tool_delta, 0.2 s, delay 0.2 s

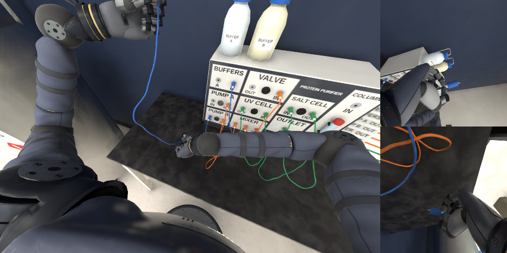R -38 495 317, -48 32 82, -14 89 -43, 0, tips 17 36 106, 21 52 108, 6 45 63, -10 42 56, -22 42 51. L -54 40 367, 91 -28 -30, -37 -27 -89, 0, tips 18 -36 107, 19 -51 108, 7 -45 64, -10 -43 57, -22 -41 52. Base. Head 21 52. Camera 619, 0 78 62, 100 0 0

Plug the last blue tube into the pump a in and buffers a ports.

R515418477511475455500t501507497i499493496m500500500r500500500l500500500 L432466504507507469501t500496498i501504498m500500500r500500500l500500500 B500500500
